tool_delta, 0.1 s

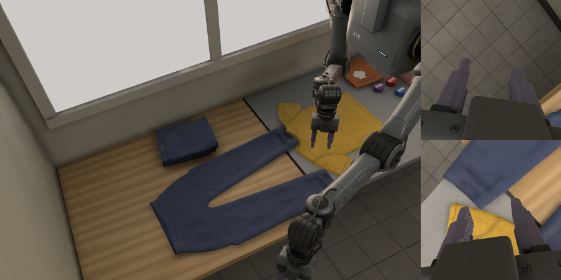R 322 1150 1017, -8 96 -27, -98 -4 17, 50. L 127 1109 451, -15 95 -28, -88 0 47, 50. Base. Camera 1355, -6 73 68, 100 9 0

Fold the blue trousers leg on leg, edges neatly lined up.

R528484493499503508500 L500500500
